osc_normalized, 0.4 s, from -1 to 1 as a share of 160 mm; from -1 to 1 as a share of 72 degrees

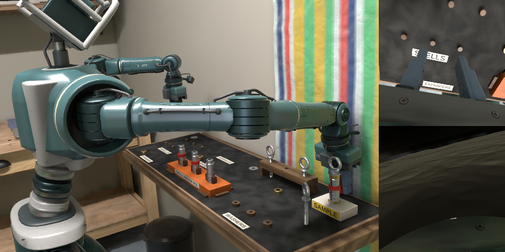R 619 -378 39, 17 -1 -99, -1 -100 0, 26. L 478 287 143, 1 0 -100, -1 -100 0, 40. Base. Camera -151 -1025 484, 44 86 -25, 88 -48 -8

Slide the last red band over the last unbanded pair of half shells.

[-0.111, 0.113, 0.460, 0.000, 0.000, 0.000, 0.57, 0.000, 0.000, 0.000, 0.000, 0.000, 0.000, 0.28, 0.000, 0.000, 0.000]
